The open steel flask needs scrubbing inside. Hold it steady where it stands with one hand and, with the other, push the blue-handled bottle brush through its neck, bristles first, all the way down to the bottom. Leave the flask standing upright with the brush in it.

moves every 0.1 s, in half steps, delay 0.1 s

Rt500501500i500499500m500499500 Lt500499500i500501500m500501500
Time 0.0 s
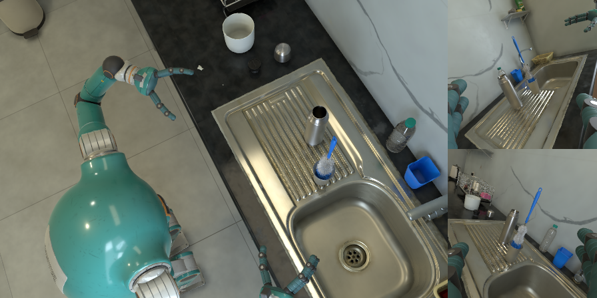C568 R511804295532508594587459474126t500425646i512574647m488574647e451852206 L436803419590506457458543420126t500575645i512426647m488426647e339859446

R502500508t500509500i500491500m500491500 L512502500t500491500i500509500m500509500
R507502520t500512500i500488500m500488500 L529508498t500488500i500512500m500512500
R515502538t500511500i500489500m500489500 L551514495t500491500i500506500m500506500
R519502555t500508499i500490499m500490499 L571518492t500491502i500506502m500506502
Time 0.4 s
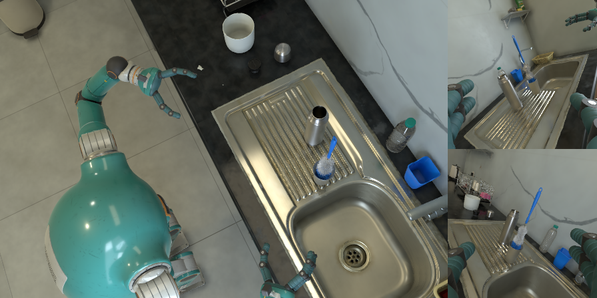C568 R512804298532508594587459474111t500435646i512563647m488563647e452851207 L440804418590506456458543420112t500565646i512436647m488436647e340859447

R523502561t500506500i500489500m500489500 L583520492t500501500i500503500m500503500
R522500563t500506500i500489500m500489500 L585522493t500501499
R522496563501504503500t500506500i500488500m500488500 L585522493499496502500t500500499
R522494563501510505500t500507500i500489500m500489500 L586522491498494508500t500488501i500507501m500507501
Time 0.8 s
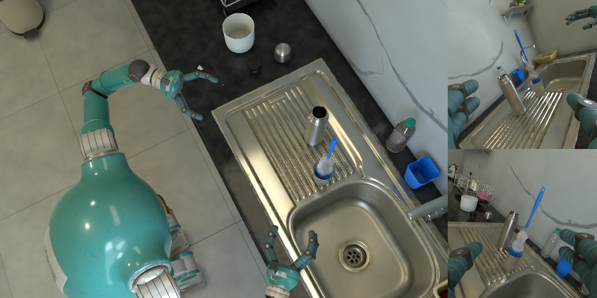C568 R517804311532508594587459474091t500443646i512551647m488551647e460845207 L458808417590506456458543420107t500564646i512440647m488440647e348854453

R519494559504516509500t500508500i500489500m500489500 L581518491495490513500t500474501i500518501m500518501
R517494556505520512500t500508500i500490500m500490500e528416500 L575516494491488516500t500496500i500503500m500503500
R513492554506522513500t500509500i500495500m500495500e538438517 L572516495491486516500t500510499i500493499m500493499
R513488554505524515500t500509500i500496500m500496500e553464533 L573516493490486517500t500516498
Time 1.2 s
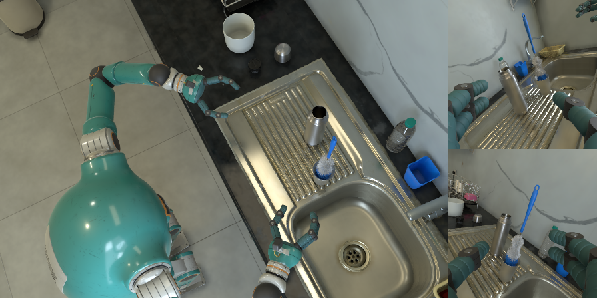C568 R521803323543509590586466462069t500452646i512538647m488538647e467828207 L475812415591513462460535415083t500549647i512449648m488449648e359842460

R516488553505524515500t500509500 L573516493490486517500i500493499m500493499
R517486551506524513500t500501500i500496500m500496500 L570516494492486518500
R516484548506522513500t500510498i500489498m500489498 L568514493493488517500
R515482550507522516500t500502500i500498500m500499500e569494569 L568514493491488516500
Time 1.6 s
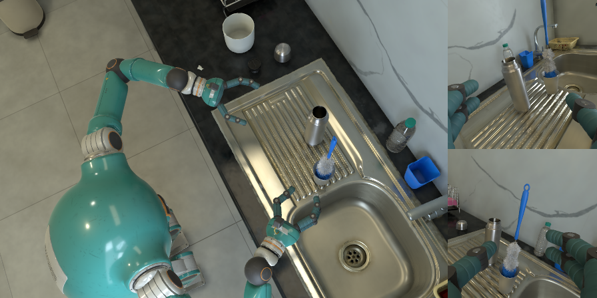C568 R525801334557510582581476446058t500460646i512535647m488535647e479822216 L490816413592523469464524410105t500562645i512440647m488440647e375837463

R518482554507524516500t500503500i500503500m500503500e574500588 L571516492490486517500
R518480557505526515500e577512606 L576516493489486519500
R517478558505526515500m500503500e572510624 L581518491489486519500
R516476560506526517500e561496627 L583520492491486520500
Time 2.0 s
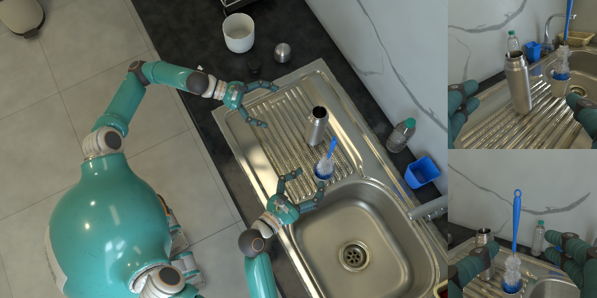C568 R529797345570513571572487432054t500463646i512535647m488535647e495822235 L506820412591533476470513405106t500562645i512439647m488439647e395838460

R516472560506526517500 L583518492491486520500
R514474556505526515500 L577516494489486519500
R512480544503520511500 L560512493492488514500
R507486527502514508500 L538508494495492509500
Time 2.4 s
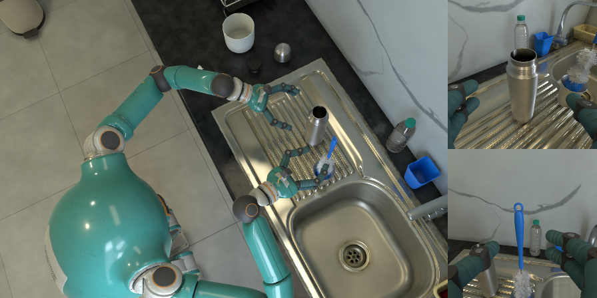C568 R533792358580519557559498419055t500464646i512536647m488536647e506820261 L524824410588545482479502402106t500562645i512439647m488439647e414837453

R503492511 L518504497
hold
hold
R502500501t500501500i500499500m500499500 L500500500500500500500t500498501
R509502508t500505500i500495500m500495500 L508508498t500493501i500504500m500504500
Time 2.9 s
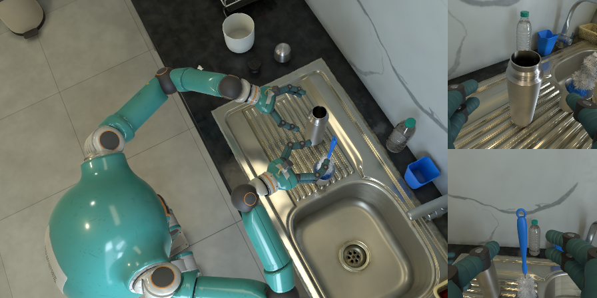C568 R534790360582521554555500416055t500464646i512536647m488536647e507818269 L527825410587547483481500402106t500562645i512439647m488439647e419836450

R518504513 L520518493t500493500
R527504518t500505500i500495500m500495500 L531528490t500496500i500504500m500504500
R532504521t500505500i500495500m500495500 L538532490i500504500m500504500
R531504522t500505500i500495500m500495500 L538530490i500504500m500504500
